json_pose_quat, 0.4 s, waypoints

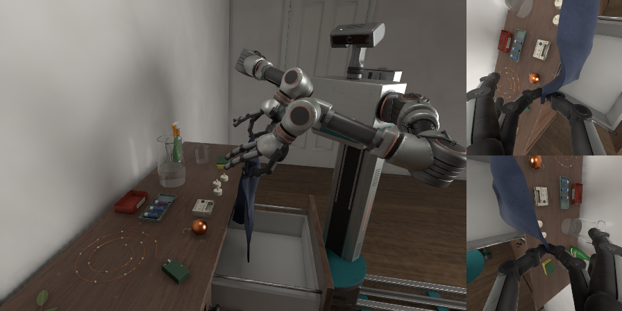R 560 -10 1069, 48 -30 -83, 63 -54 56, 0, tips 0 -5 143, 23 78 145, 0 8 148, -23 87 142. L 688 154 1016, 33 -47 -82, -80 33 -51, 1, tips 0 10 146, 23 -78 145, 0 -9 147, -23 -78 145. Base. Camera 1091 716 1343, -48 -79 -37, -86 51 2
{"right": {"position": [0.560, -0.010, 1.069], "rotation": [0.249, 0.862, 0.412, 0.159], "gripper": 0.000, "thumb": [0.000, -0.005, 0.143], "index": [0.023, 0.078, 0.145], "middle": [0.000, 0.008, 0.148], "ring": [-0.023, 0.087, 0.142]}, "left": {"position": [0.688, 0.154, 1.016], "rotation": [0.019, -0.497, 0.814, -0.300], "gripper": 0.001, "thumb": [0.000, 0.010, 0.146], "index": [0.023, -0.078, 0.145], "middle": [0.000, -0.009, 0.147], "ring": [-0.023, -0.078, 0.145]}, "base": [0.000, 0.000, 0.000]}

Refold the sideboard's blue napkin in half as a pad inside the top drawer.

{"right": {"position": [0.565, -0.012, 0.997], "rotation": [0.225, 0.909, 0.325, 0.130], "thumb": [0.000, 0.023, 0.125], "middle": [0.000, -0.039, 0.109], "ring": [-0.023, 0.089, 0.140]}, "left": {"position": [0.717, 0.169, 0.995], "rotation": [0.097, -0.443, 0.859, -0.239], "gripper": 0.000, "thumb": [0.000, -0.024, 0.123], "middle": [0.000, 0.037, 0.110]}}
